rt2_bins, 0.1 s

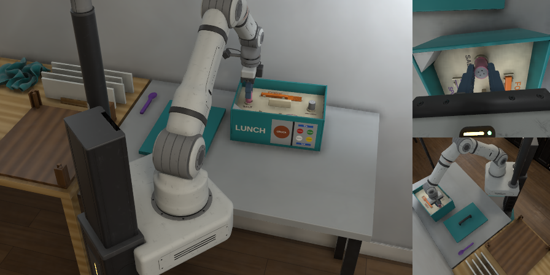R 550 354 139, 0 0 -100, 72 70 0, 22. Base. Camera -426 -898 1177, 42 67 -62, 84 -54 -1

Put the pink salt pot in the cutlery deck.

0 128 128 127 128 128 128 226 128 128 128
